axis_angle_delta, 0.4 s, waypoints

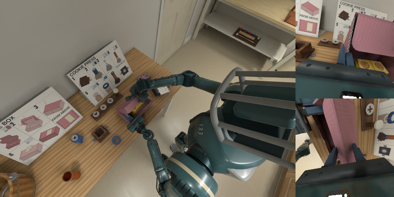R 508 34 167, 24 3 -97, 97 9 24, 46. L 495 153 105, 99 4 -11, 3 -100 -2, 2. Base. Camera 191 314 1002, 28 -35 -89, -72 -69 5

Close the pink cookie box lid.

right position: 0.0 0.0 0.0; gripper: 3.9
left position: -1.0 0.0 -0.1; rotation: -0.20 0.82 -0.53 0.9; gripper: 1.6
base: 0.0 0.0 0.0
